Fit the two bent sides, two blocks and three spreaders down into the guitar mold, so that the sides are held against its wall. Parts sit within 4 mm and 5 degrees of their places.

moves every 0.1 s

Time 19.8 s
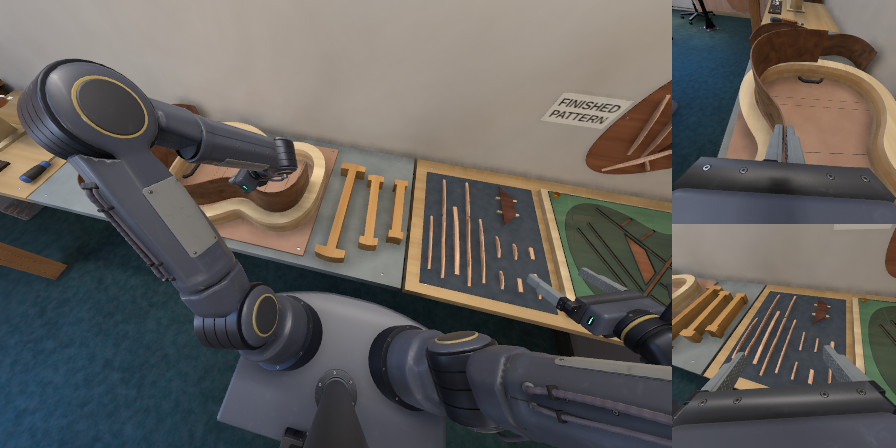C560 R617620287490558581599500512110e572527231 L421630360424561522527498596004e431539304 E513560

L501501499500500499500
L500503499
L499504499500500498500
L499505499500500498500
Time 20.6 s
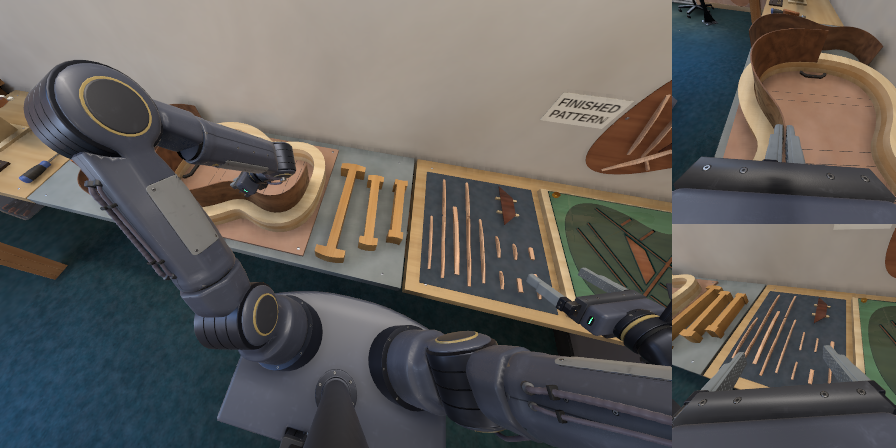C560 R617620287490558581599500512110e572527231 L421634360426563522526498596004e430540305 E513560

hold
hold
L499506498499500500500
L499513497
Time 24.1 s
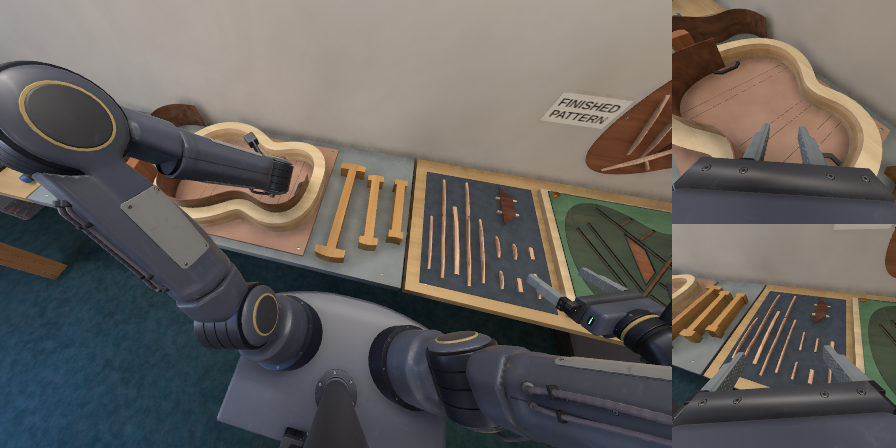C560 R617620287490558581599500512110e572527231 L443631372463564567587500549040e429535296 E513560

L520500510500519500500
L519499509500519500500
L519499509500520500500
L520499509500520500500
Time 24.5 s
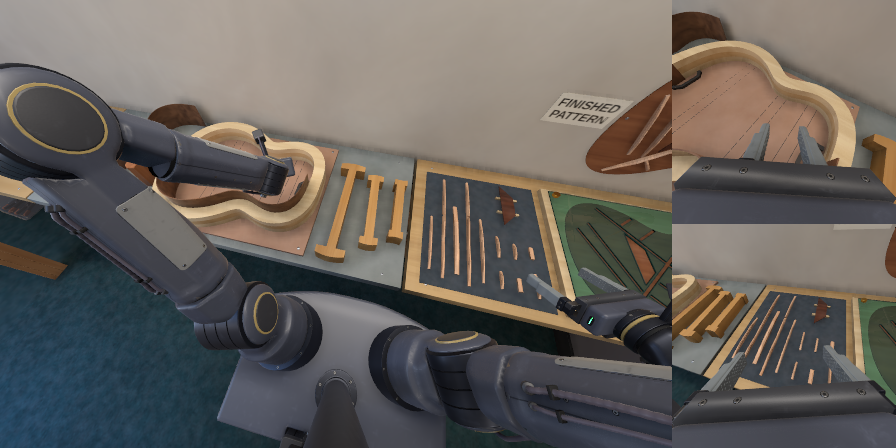C560 R617620287490558581599500512110e572527231 L451631376482564575597500523040e427535294 E513560

L520500509500520500500
L520500509500520500500
L520500508500520500500
L519501507500519500500
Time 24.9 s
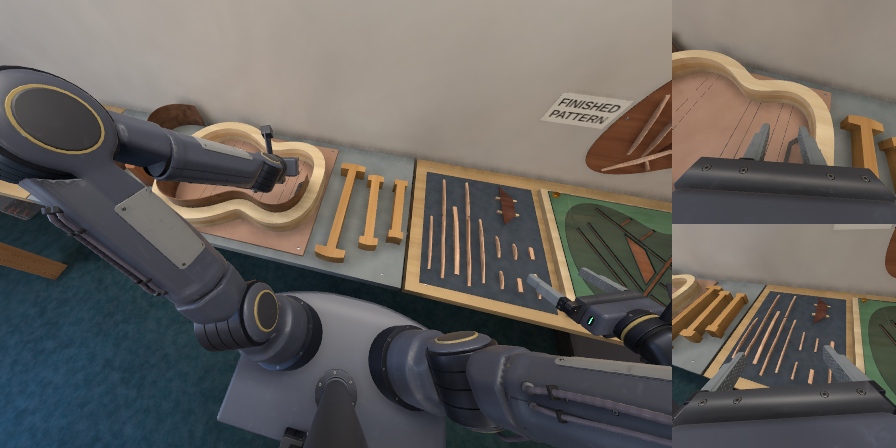C560 R617620287490558581599500512110e572527231 L459632380504564577600501495040e426535294 E513560

L517503505499516500500
L513506504499512499500
L508510503500508499500
L504511501
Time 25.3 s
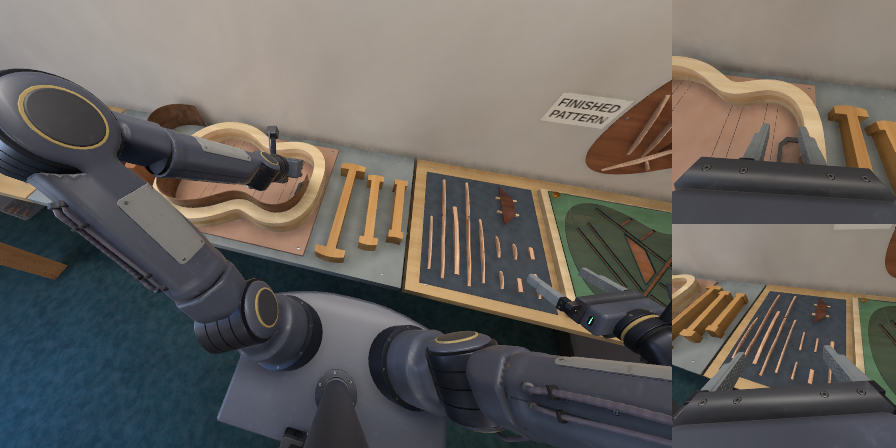C560 R617620287490558581599500512110e572527231 L464635382516565575598500480040e423538297 E513560

hold
hold
hold
L499499499500501500500
hold
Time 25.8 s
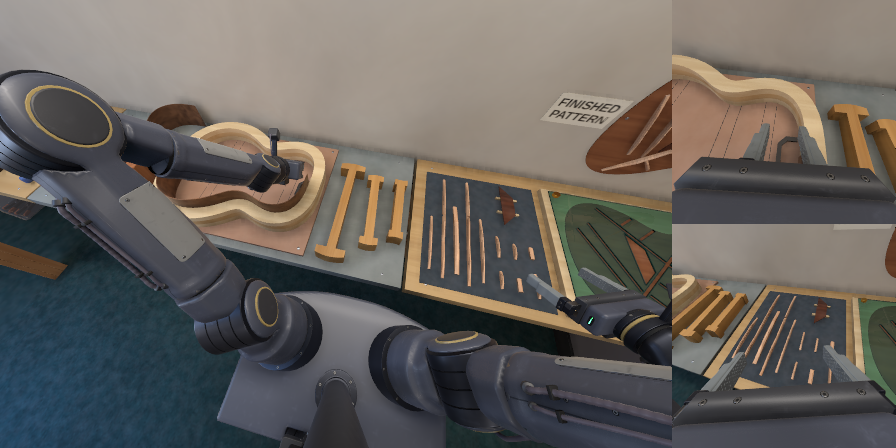C560 R617620287490558581599500512110e572527231 L464636382516565575598500480040e423539298 E513560

hold
hold
B500502500
B500506500
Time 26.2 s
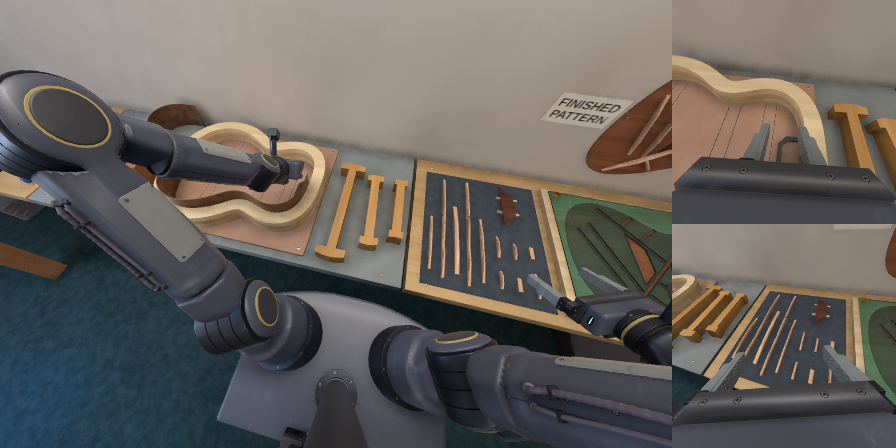C560 R617620287490557581599500512110e572527231 L464636382516565575598500479040e422539298 E513560

B501513500
B502521500
B503529500
B503535500
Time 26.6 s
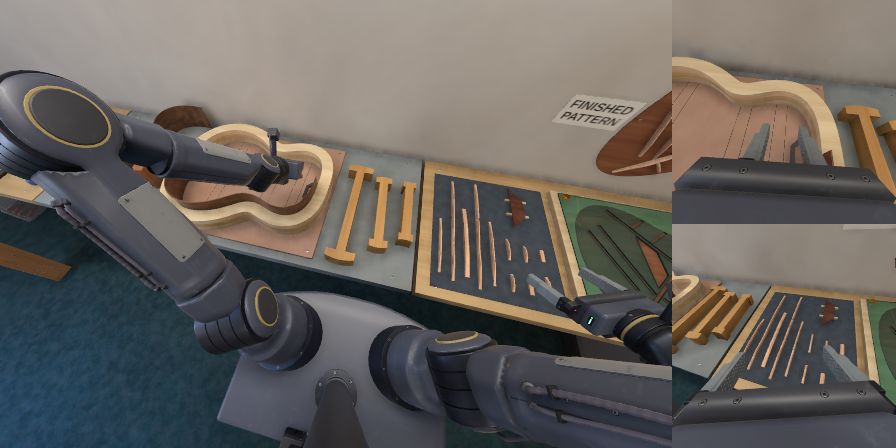C560 R617620287490557581599500512110e573527231 L464636382516565575598500479040e424539298 E513560

B503542500
B503548500
B504555499
B504558499
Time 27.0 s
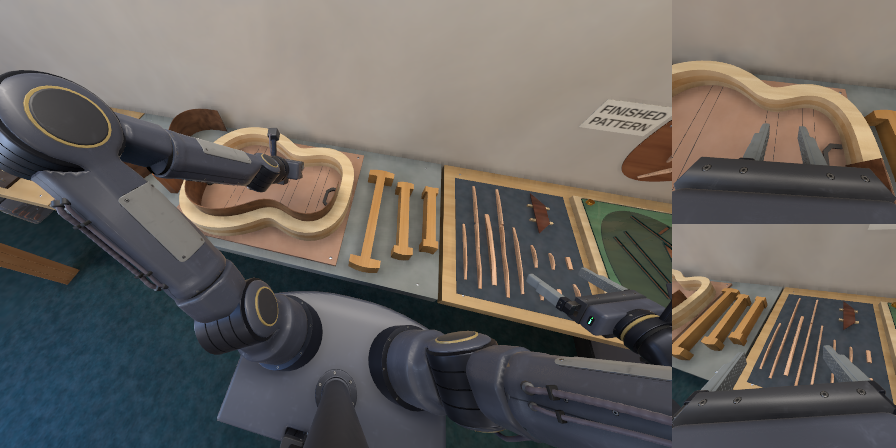C560 R617620287490557581599500512110e575527231 L464636382516565575598500479040e425539297 E513560

B505564500
B505568500
B506571500
B506573499
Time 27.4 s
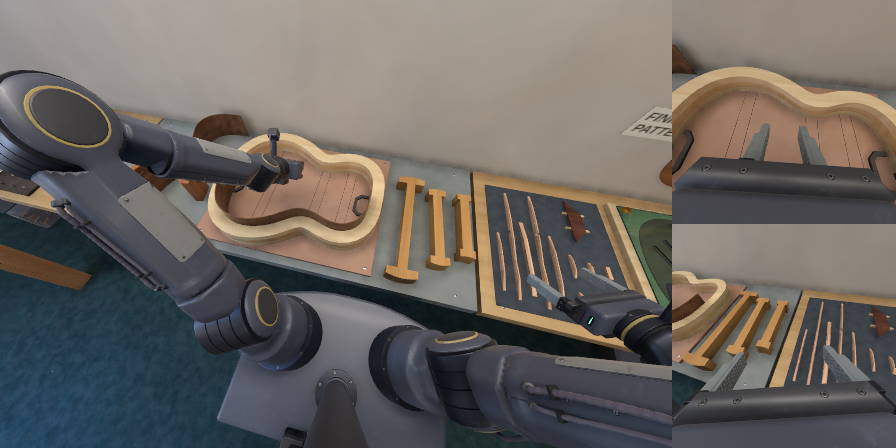C560 R617620287490557581599500512110e576527230 L464636382516565575598500479040e426539297 E513560

B506575500
B505576500
B505577500
B506578499
